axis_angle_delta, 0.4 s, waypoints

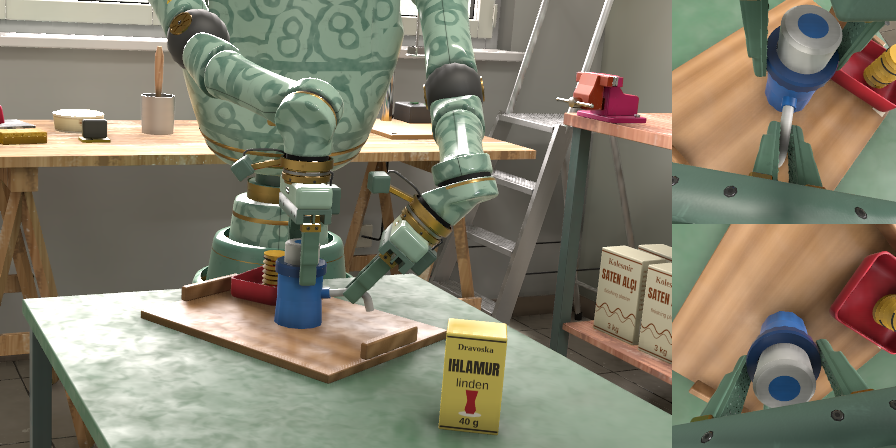R 568 28 86, -1 0 -100, -98 -20 0, 67. L 578 101 61, -8 -64 -77, -99 14 -1, 10. Base. Camera 1987 -14 466, -97 6 -22, 5 100 6

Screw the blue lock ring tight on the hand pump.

right position: 0.0 0.0 0.1; rotation: 0.00 0.00 -1.00 45.9; gripper: 5.7
left position: 0.0 0.0 0.1; gripper: 0.0
base: 0.0 0.0 0.0
